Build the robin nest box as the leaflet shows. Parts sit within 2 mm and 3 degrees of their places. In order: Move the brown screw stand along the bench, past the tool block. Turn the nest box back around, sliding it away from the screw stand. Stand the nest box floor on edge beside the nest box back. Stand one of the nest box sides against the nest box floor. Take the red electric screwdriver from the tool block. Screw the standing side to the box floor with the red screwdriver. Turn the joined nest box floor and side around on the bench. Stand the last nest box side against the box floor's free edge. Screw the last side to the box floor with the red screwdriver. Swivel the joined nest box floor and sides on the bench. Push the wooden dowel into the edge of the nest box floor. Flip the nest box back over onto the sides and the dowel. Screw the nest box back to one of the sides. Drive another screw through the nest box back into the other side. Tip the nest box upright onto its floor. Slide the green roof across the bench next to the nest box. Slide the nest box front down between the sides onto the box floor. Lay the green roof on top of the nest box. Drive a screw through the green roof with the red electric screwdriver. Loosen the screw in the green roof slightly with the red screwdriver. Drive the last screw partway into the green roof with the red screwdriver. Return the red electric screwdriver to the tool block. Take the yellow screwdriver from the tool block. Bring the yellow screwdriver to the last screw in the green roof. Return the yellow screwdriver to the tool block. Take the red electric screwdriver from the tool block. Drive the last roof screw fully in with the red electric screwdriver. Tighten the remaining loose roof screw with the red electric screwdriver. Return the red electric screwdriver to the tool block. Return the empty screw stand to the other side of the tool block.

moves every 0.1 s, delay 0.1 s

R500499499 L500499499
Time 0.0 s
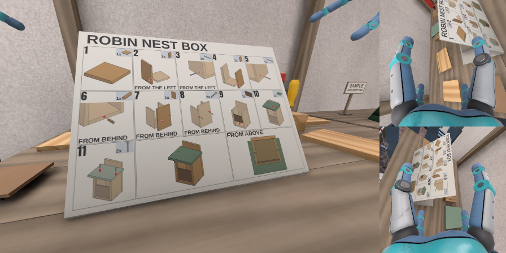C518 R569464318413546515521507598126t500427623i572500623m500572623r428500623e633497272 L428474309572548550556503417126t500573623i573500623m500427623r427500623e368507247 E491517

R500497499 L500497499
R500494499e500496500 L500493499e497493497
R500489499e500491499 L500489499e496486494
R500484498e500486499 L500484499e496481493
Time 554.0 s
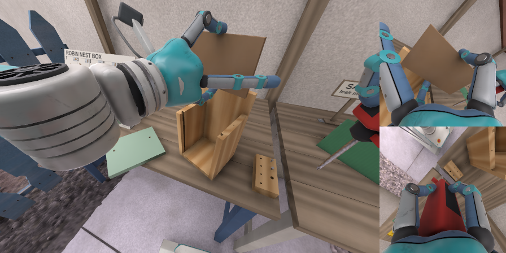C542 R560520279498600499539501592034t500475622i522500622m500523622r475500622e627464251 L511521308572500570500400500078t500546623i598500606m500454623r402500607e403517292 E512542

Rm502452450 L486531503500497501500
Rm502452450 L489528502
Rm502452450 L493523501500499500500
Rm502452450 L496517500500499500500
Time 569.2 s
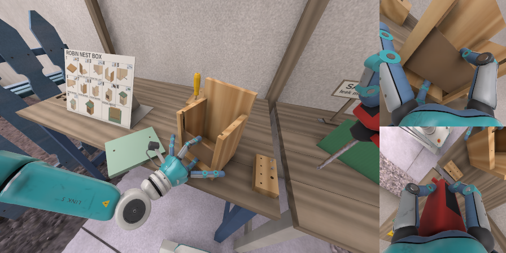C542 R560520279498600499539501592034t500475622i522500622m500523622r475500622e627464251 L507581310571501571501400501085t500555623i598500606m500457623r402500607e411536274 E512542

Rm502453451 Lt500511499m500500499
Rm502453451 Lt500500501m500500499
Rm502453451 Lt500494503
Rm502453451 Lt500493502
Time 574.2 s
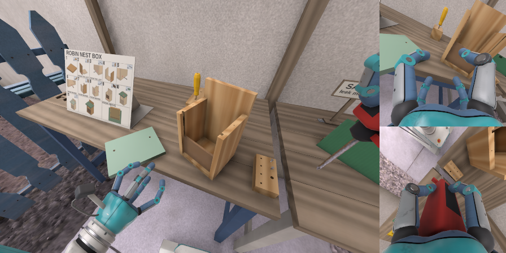C542 R560520279498600499539501592034t500475622i522500622m500523622r475500622e627464251 L470583291541508591538408490070t500544623i539500623m500461623r460500623e389537253 E512542

Rm502453451 L471516500505488512500t500490498i481500495m500518496r518500496
Rm502453451 L471516501505488512500t500497500i499500500m500501500r501500500
Rm502453451 L471516501506488513500t500490498i489500497m500512497r511500497
Rm502453451 L471516501506488512500t500500501i508500501m500493501r493500501e508506491
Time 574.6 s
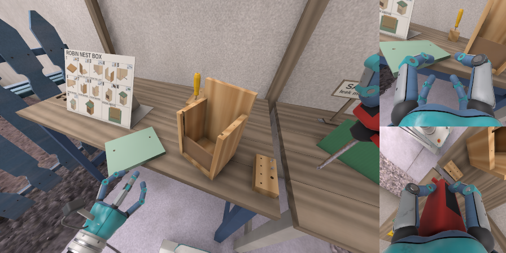C542 R560520279498600499539501592034t500475622i522500622m500523622r475500622e627464251 L457591291524506597556418491054t500537623i530500622m500469622r469500622e391539247 E512542

Rm502453451 L474514501505490510500i506500501r494500501
Rm502453451 L479512501504492509500t500503501
Rm502453451 L485509501502493507500
Rm502453451 L490505500501495504500
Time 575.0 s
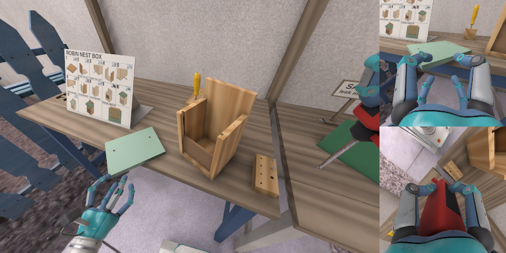C542 R560520279498600499539501592034t500475622i522500622m500523622r475500622e627464251 L446597292510501600569428494059t500536623i536500623m500464623r464500623e394542244 E512542

Rm502453451 L495502500501498502500
Rm502453451 L498500500
Rm502453451
Rm502453451
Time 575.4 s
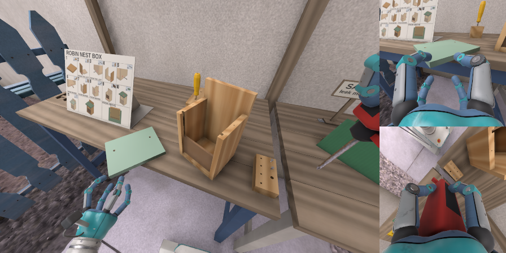C542 R560520279498600499539501592034t500475622i522500622m500523622r475500622e627464251 L444598292507500600571430495060t500537623i536500623m500464623r463500623e394542243 E512542

Rm502453451 Lt500496500i497500500m500503500r503500500
Rm502453451 L500499503t500495500i496500500m500504500r505500500
Rm502453451 L501499507i496500500m500504500
Rm502453451 L502500512t500491497i487500496m500513497r513500496
Rm502453451 L503500515500499500500t500499500i499500500m500501500r501500500
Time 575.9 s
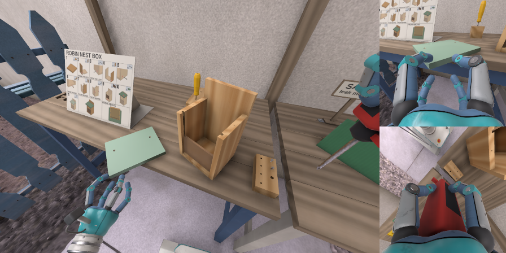C542 R560520279498600499539501592034t500475622i522500622m500523622r475500622e627464251 L445598295507500600571430495048t500530623i531500622m500469622r470500622e395542245 E512542

Rm502453451 L502500518m500499501
Rm502453451 L501500520
Rm502453451 L501499519
Rm502453451 L501498515t500501500
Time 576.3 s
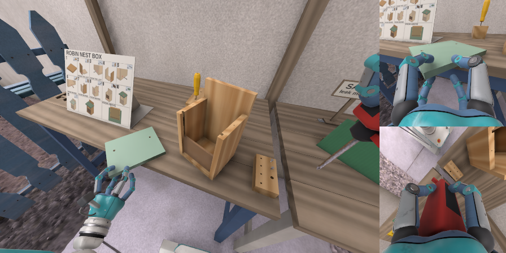C542 R560520279498600499539501592034t500475622i522500622m500523622r475500622e627464251 L446599304506500600571430496049t500531623i531500623m500469623r469500623e397542248 E512542

Rm502453451 L501498510
Rm502453451 L500499507
Rm502453451
Rm502453451
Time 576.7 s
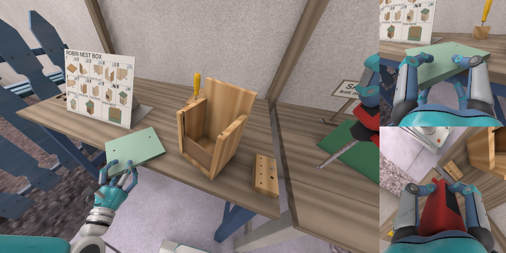C542 R560520279498600499539501592034t500475622i522500622m500523622r475500622e627464251 L446599307506500600571430496050t500532623i532500623m500468623r468500623e397542250 E512542

Rm502453451
Rm502453451
Rm502453451 Lt500497500i497500500m500504500r503500500
Rm502453451 Lt500495500i495500500m500505500r505500500
Rm502453451 Lt500495500m500505500
Rm502453451 Lt500495500i495500500m500505500r505500500
Rm502453451 Lt500495500i495500500m500505500r505500500
